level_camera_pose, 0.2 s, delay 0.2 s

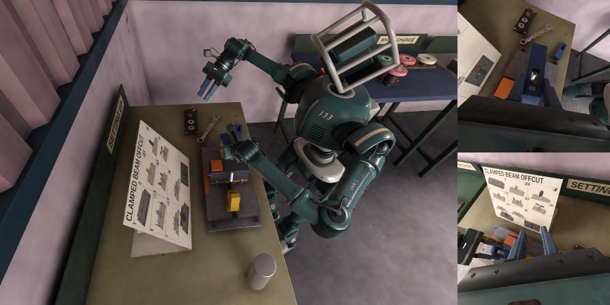R -70 532 759, -53 69 -49, -67 1 74, 29. L 42 687 626, -22 70 68, 95 -1 31, 34. Base. Camera 896, 4 75 66, 100 -5 0
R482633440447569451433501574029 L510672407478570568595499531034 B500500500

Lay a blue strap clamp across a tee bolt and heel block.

L509677416490569572599500514000
